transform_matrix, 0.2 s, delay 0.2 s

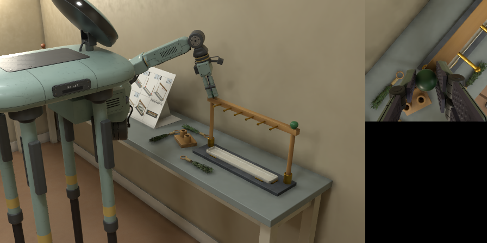R 735 -24 282, 21 -23 -95, -76 -64 -1, 28. Base. Camera -527 -1239 892, 61 69 -40, 75 -66 1
matrix: 0.610 -0.764 0.209 0.735 -0.728 -0.645 -0.232 -0.024 0.312 -0.011 -0.950 0.282; gripper: 0.028
base: 0.000 0.000 0.000

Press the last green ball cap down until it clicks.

matrix: 0.610 -0.764 0.210 0.735 -0.728 -0.645 -0.232 -0.024 0.313 -0.011 -0.950 0.277; gripper: 0.019
